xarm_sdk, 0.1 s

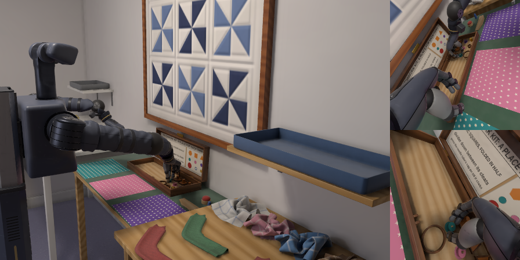R 634 118 26, 0 0 -100, 76 65 0, 20, tips 14 29 124, 24 64 125, 7 65 126, -10 42 59, -22 41 53. L 445 355 178, 0 0 -100, -72 70 0, 29, tips 14 -25 125, 24 -69 125, 7 -69 125, -10 -40 66, -21 -39 60. Base. Camera -215 -1473 705, 52 82 -23, 85 -53 1
right.set_servo_cartesian([634.3, 118.2, 26.1, 180.0, 0.1, 130.7])
right.set_gripper_position(180)
right.move_thumb(14.5, 29.3, 124.3)
right.move_index(24.2, 64.3, 125.1)
right.move_middle(6.8, 64.9, 125.6)
right.move_ring(-9.7, 41.5, 58.8)
right.move_little(-22.0, 40.6, 53.1)
left.set_servo_cartesian([444.8, 355.0, 178.0, -179.8, 0.0, -134.1])
left.set_gripper_position(259)
left.move_thumb(14.5, -24.8, 124.6)
left.move_index(24.2, -69.1, 125.1)
left.move_middle(6.7, -69.1, 125.4)
left.move_ring(-9.9, -40.0, 65.8)
left.move_little(-21.1, -38.8, 59.7)
base.move(0.0, 0.0, 0.0)

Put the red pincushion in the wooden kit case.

right.set_servo_cartesian([634.3, 118.2, 28.5, 180.0, 0.2, 130.7])
right.set_gripper_position(191)
right.move_thumb(14.4, 28.2, 124.4)
right.move_index(24.2, 64.8, 125.1)
right.move_middle(6.8, 64.7, 125.6)
right.move_ring(-9.7, 40.5, 63.9)
right.move_little(-21.0, 39.9, 57.5)
left.set_servo_cartesian([444.8, 354.9, 178.1, -179.8, 0.0, -134.1])
left.set_gripper_position(260)
left.move_thumb(14.6, -24.6, 124.6)
left.move_middle(6.7, -69.2, 125.3)
left.move_ring(-10.0, -40.1, 65.7)
left.move_little(-20.9, -38.7, 59.8)
